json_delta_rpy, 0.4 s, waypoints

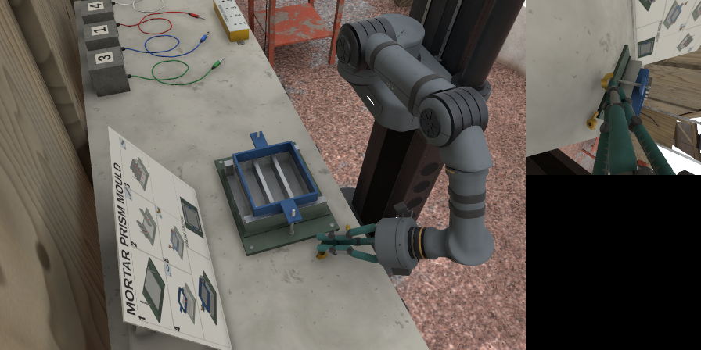R 367 355 42, 65 -55 -52, 73 28 62, 12. Base. Camera 670 805 894, -21 -61 -77, -95 31 1

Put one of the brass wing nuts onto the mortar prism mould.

{"arm": {"position": {"x": 0.7, "y": -0.8, "z": -7.7}, "rotation": {"roll": -1.1, "pitch": -1.0, "yaw": 0.9}, "grip": 0.00}, "base": {"forward": -0.1, "left": 0.6, "turn_left": 0.0}}
